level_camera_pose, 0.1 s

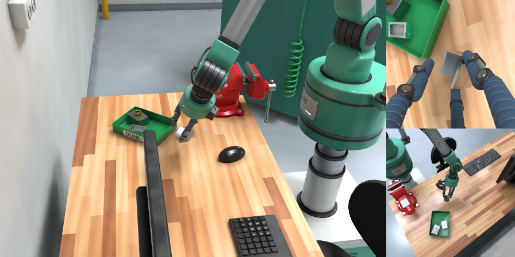R -16 785 1142, -27 88 39, 83 1 56, 53. Camera 894, 1 57 82, 100 -3 0
R496696535473588539583501556053

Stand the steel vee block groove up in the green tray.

R490695545461580545585512551043
